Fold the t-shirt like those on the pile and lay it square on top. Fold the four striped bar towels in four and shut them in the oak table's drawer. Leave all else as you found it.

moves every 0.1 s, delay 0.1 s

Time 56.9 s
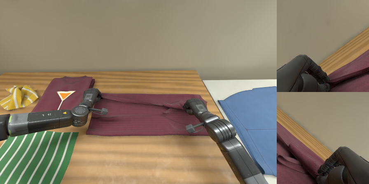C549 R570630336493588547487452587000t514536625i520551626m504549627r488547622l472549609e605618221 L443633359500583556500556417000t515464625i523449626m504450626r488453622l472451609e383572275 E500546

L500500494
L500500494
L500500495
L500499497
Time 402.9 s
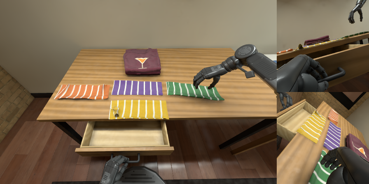C549 R595612358500600500401500512053t515513624i521581625m504581625r488581621l472584609e621563282 L488663273553570548500557418003t515458623i521437625m502444627r488448622l471444609e393611217 E500546

L497499471
L497499472
L497499473
L497498475
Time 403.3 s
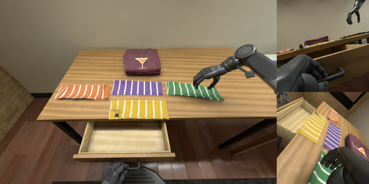C549 R595611358500600500401500512053t515513624i521581625m504581625r488581621l472584609e621563282 L488663266553570548500557418003t515458623i521437625m502444627r488448622l471444609e393610214 E500546

L497498479
L497499482
L496499486
hold
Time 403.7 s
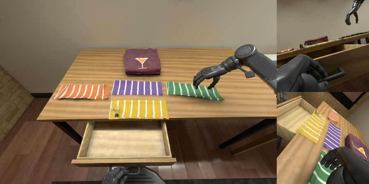C549 R595611358500600500401500512053t515513624i521581625m504581625r488581621l472584609e621563282 L488663262553570548500557418003t515458623i521437625m502444627r488448622l471444609e393610212 E500546

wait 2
L497499493t502483493i500511497m502507497r500502499l501501500
L497499496t499500500i500501500m500501500r500501500l500500501
L496499499500499500500t500501500i500499500m500499500r500499500l500499500
L497499501t500501499i499498499m499498499r500498500l500498500
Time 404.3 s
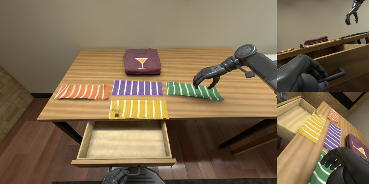C549 R595611358500600500401500512053t515513624i521581625m504581625r488581621l472584609e621563283 L488663262553570548499556417005t515460624i521437626m502443628r488447622l471444610e393609213 E500546

L497500501t500501499i500497500m500498499r500497500
Lt500500499i500496500m500498499r500497500l500496500
L498501500t500508500i500492500m500490499r500488500l501491499
Lt500514500i500491500m501488498r500490499l500490500
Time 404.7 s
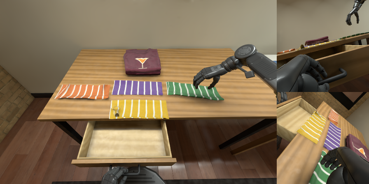C549 R595611358500600500401500512053t515513624i521581625m504581625r488581621l472584609e621563283 L488662263552570548500557418012t515464624i521433626m502440627r488444622l471441610e393609213 E500546

Lt500514500i500494500m502491499r500491499l502491500
L498500498t500507500i500499500m502497499r500494500l501493500
L494494493t500501501i500503500
L489487488i500504500
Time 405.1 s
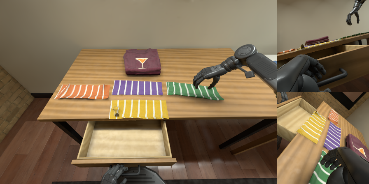C549 R595611358500600500401500512053t515513624i521581625m504581625r488581621l472584609e621563283 L487662262552570548500557418033t515477624i521427625m504430625r488432621l473430609e392608213 E500546

L483481487
L479477490498501500500i500502500r500499500
L478475498495503500500
L477477505492506500500
